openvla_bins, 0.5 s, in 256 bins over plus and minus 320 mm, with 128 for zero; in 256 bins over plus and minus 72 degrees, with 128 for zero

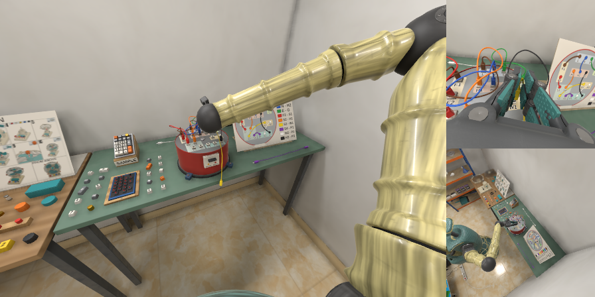R -53 -125 673, -7 -16 99, 100 -5 6, 10. Base. Head -18 34. Camera 495, 0 -83 -56

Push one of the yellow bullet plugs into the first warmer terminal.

128 133 132 128 128 128 17 128 128 128 128 128
